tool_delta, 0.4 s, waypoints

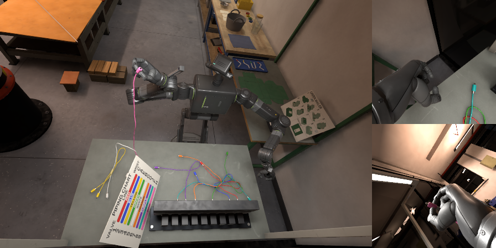R -121 440 525, -35 -39 -85, -70 -50 52, 2, tips 19 34 106, 20 57 108, 7 45 62, -10 43 56, -22 41 51. L 705 1092 354, -18 94 -30, -97 -12 21, 14, tips 17 -27 106, 17 -68 108, 6 -43 74, -10 -40 66, -22 -39 60. Base. Camera 2057, 12 81 57, 99 -15 0

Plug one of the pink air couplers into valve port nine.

R499501501500500500498t501507496i500492495m500500501r500499500l501499501 L500500500t500500500i500500500m500500500r500500500l500500500 B500500500
